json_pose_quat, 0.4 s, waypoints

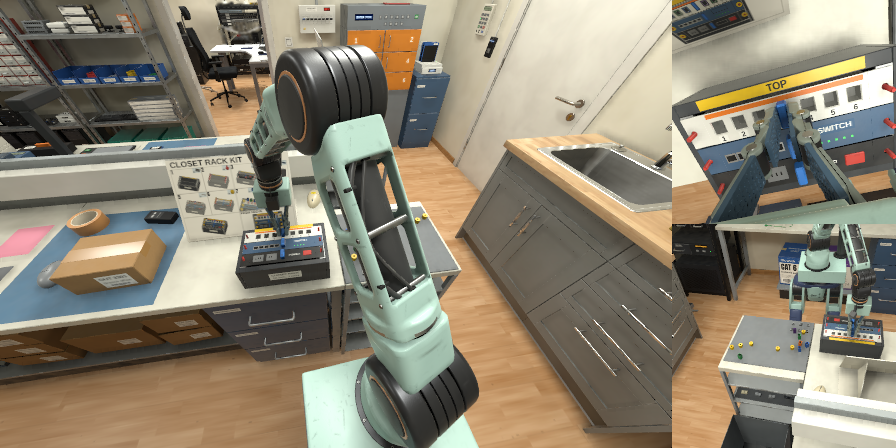R 521 188 130, -1 0 -100, -7 -100 0, 11. Base. Camera -2 118 676, 67 -14 -72, -21 -98 0
{"arm": {"position": [0.521, 0.188, 0.130], "rotation": [0.002, -0.999, 0.033, 0.003], "gripper": 0.011}, "base": [0.000, 0.000, 0.000]}

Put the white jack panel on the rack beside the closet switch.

{"arm": {"gripper": 0.024}}
